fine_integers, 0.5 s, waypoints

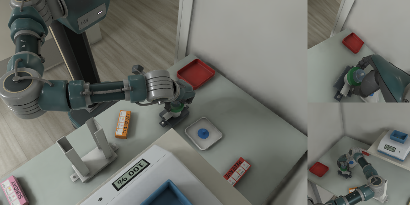R 551 -19 80, 0 0 -100, 6 100 0, 52, tips 16 13 125, 24 80 126, 6 80 125, -10 42 56, -22 42 51. Camera 800 -411 738, -38 43 -82, 75 66 -1
55128,-1937,8017,893,31358,-51,5152,1612,1323,12450,2368,7984,12565,634,7965,12526,-999,4246,5602,-2164,4157,5106

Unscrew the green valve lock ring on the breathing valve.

55025,-1944,8170,-9202,29998,105,3684,1600,3665,12046,2245,6891,12440,635,6818,12233,-1013,4275,5587,-2125,4156,5100
